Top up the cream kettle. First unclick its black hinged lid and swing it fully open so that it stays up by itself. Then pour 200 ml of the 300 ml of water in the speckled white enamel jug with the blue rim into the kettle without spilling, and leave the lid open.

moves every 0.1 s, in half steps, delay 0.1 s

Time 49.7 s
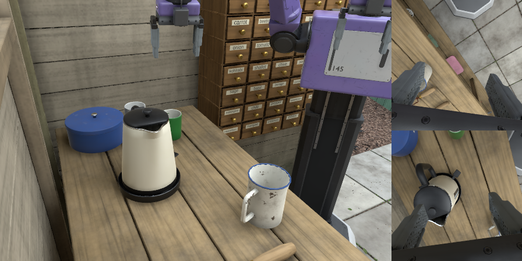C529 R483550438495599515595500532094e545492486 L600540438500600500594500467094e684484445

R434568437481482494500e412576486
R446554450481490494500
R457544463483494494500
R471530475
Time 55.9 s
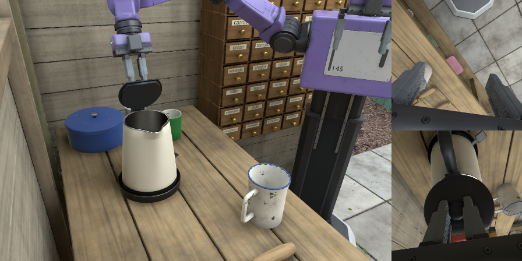C529 R461567439518591464590499543023e516509512 L600540438500600500594500467094e684484445

R491496523489500495500
R492498519492500497500
R496498517494500497500
R495498513
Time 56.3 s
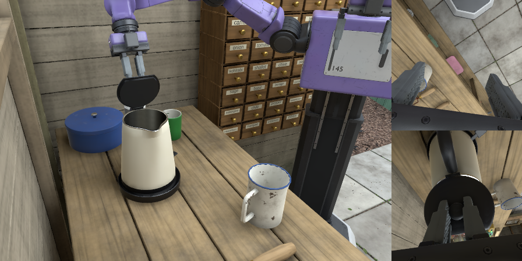C529 R460567442522588457590499543023e515511517 L600540438500600500594500467094e684484445

R497498510498500500500
R497498508
hold
hold
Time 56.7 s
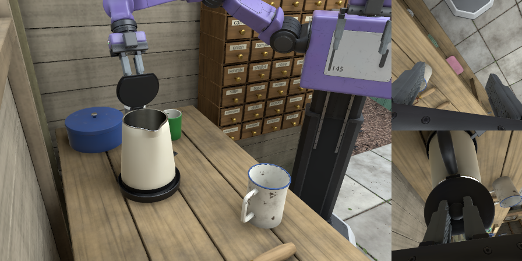C529 R459567443523587455590499543023e514512518 L600540438500600500594500467094e684484445

R500498504
R500506502502500502521
hold
hold
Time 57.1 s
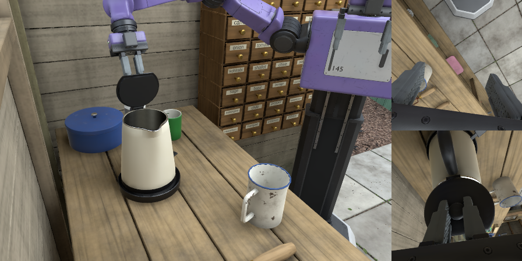C529 R459567443523587455590499543023e514512518 L600540438500600500594500467094e683484445

hold
R500506502
hold
hold
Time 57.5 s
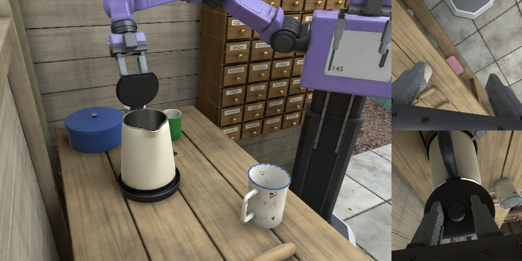C529 R459568444522587456590499543044e514512518 L600540438500600500594500467094e683484445

hold
hold
hold
R502500500
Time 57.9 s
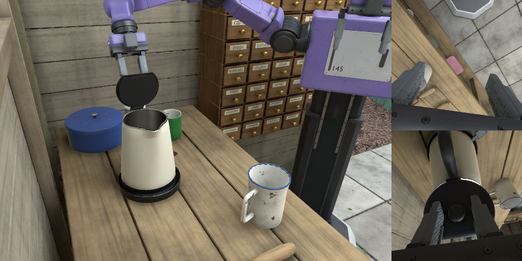C529 R459568444522587456590499543044e514512518 L600540438500600500594500467094e684484445

hold
hold
R502498498
hold
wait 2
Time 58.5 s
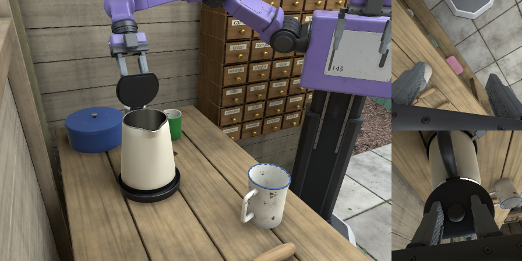C529 R459568443522587456590499543044e514512518 L600540438500600500594500467094e684484445

R500500500500500500460
R500500502500500500460
R500500502500500500460
R502500500500500500490
R502500502500500500490
